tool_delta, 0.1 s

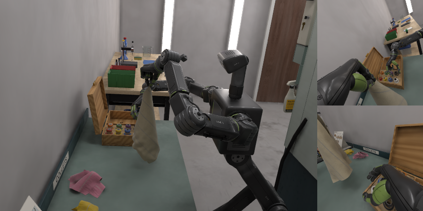R -51 628 1485, 32 73 -61, -88 -1 -48, 40, tips 15 19 124, 24 74 125, 6 74 125, -10 40 66, -22 39 59. L -15 373 1293, -12 95 29, 61 30 -73, 0, tips 14 -42 124, 22 -45 124, 6 -47 126, -10 -43 56, -22 -42 51. Base. Camera 792, 2 35 94, 100 -7 0

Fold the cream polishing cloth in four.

R500507495503501497501t500500500i500500500m500500500r500500499l500500500 L503498500500502511500t505469483i496513493m498517490r500500500l500500500 B500500500
